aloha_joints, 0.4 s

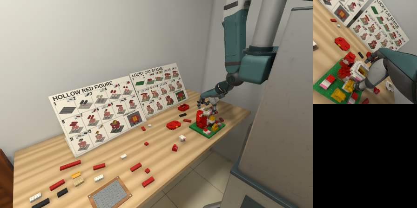R joints -84 64 130 -51 -4, 86 387 111, 4 0 -100, 4 100 0, 49, tips 15 3 124, 15 90 125, 6 43 72. Torso joints 925. Base. Camera -590 40 533, 59 66 -47, 74 -68 -3
[-1.471, 1.116, 2.262, -0.882, -0.069, 0.51, 0.015, 0.003, 0.124, 0.015, 0.090, 0.125, 0.006, 0.043, 0.072, 0.925, 0.000, 0.000, 0.000]

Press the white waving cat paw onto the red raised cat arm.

[-1.537, 0.979, 2.356, -0.851, 0.035, 0.30, 0.015, 0.017, 0.124, 0.015, 0.076, 0.125, 0.006, 0.044, 0.074, 0.925, 0.000, 0.000, 0.000]
